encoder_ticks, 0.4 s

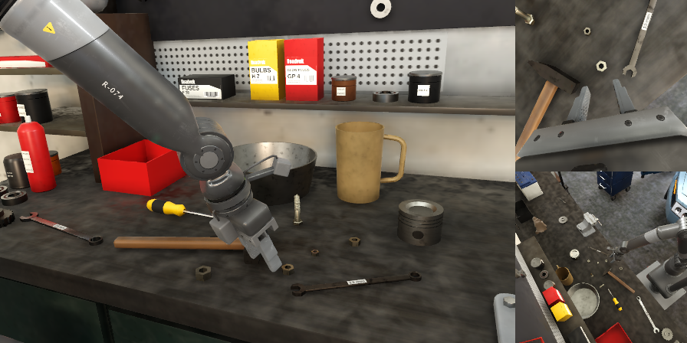R joints -45 18 3 120 11 19 159, 404 425 916, 20 35 -91, 86 -50 0, 44. Camera 659 -138 1279, -39 86 -33, 92 40 -5
1533,2249,2087,3413,2177,2267,3852,44

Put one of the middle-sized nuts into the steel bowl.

1491,2289,2043,3365,2206,2270,3834,44
